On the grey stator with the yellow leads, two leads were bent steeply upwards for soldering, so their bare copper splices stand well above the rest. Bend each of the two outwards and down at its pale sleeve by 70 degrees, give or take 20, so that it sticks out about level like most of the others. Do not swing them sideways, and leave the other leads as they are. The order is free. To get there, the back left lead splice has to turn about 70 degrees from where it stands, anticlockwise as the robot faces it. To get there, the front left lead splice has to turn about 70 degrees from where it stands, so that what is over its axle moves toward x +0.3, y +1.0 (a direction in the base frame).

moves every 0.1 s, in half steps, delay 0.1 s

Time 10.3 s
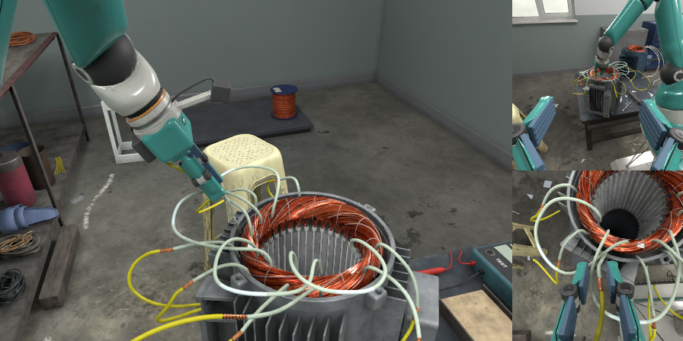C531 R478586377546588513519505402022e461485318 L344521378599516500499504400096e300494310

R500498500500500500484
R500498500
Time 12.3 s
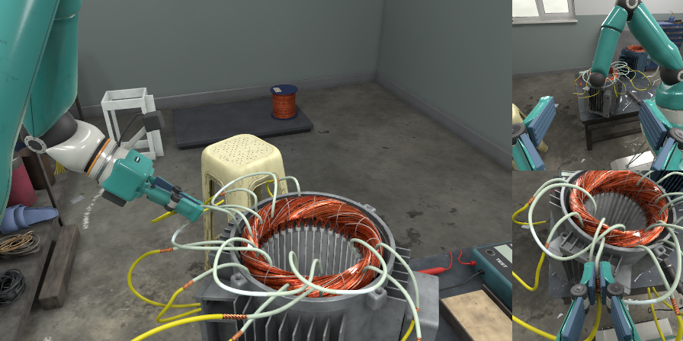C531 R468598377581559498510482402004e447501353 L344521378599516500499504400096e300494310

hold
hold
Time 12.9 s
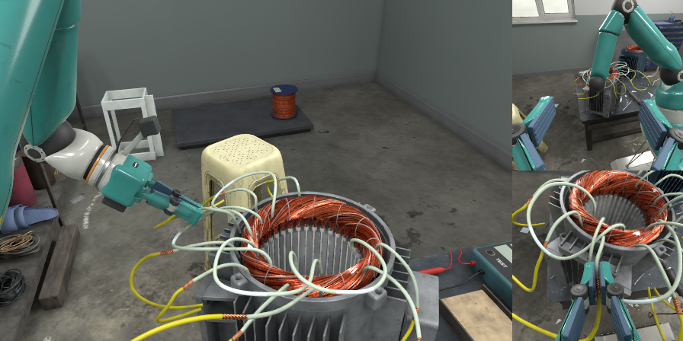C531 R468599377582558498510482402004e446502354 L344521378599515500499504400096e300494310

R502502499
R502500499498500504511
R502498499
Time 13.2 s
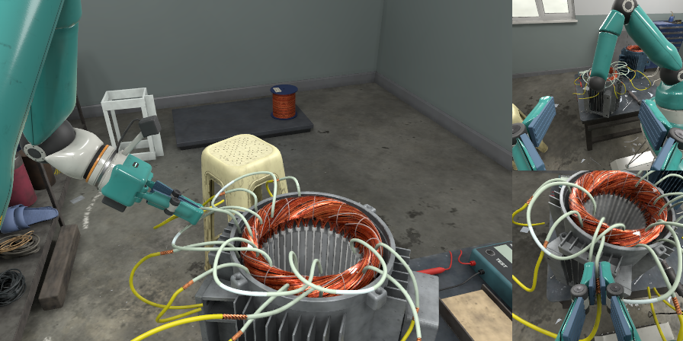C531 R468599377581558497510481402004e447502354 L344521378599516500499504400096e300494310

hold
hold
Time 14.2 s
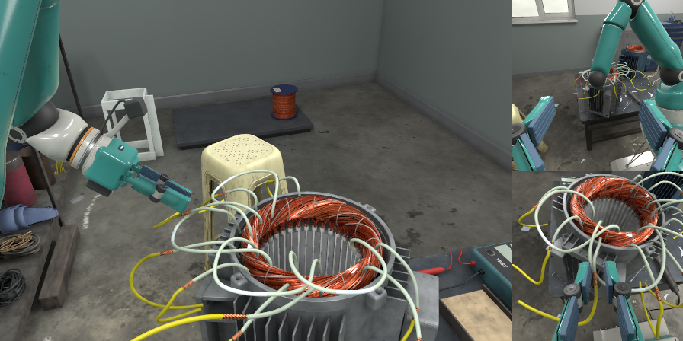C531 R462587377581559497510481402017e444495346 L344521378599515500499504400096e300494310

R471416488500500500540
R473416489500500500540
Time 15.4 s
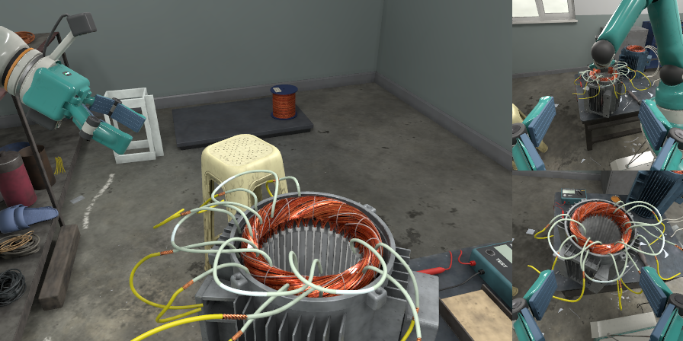C531 R454562373580559498511482402096e445485330 L344521378599516500499504400096e300494310

hold
hold
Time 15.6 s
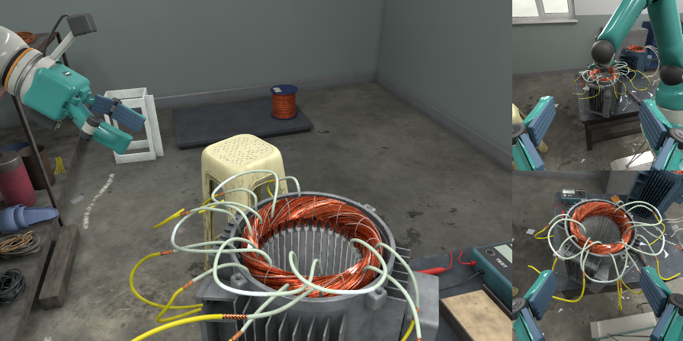C531 R454563373580559498511482402096e445485330 L344521378599516500499504400096e300494310

hold
hold
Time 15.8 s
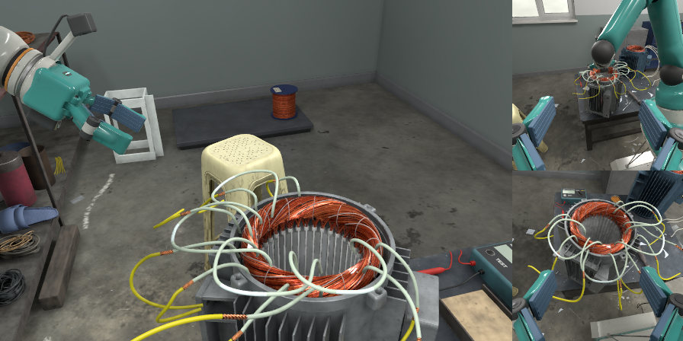C531 R454563373580559498510482402096e445485330 L344521378599516500499504400096e300494310

done
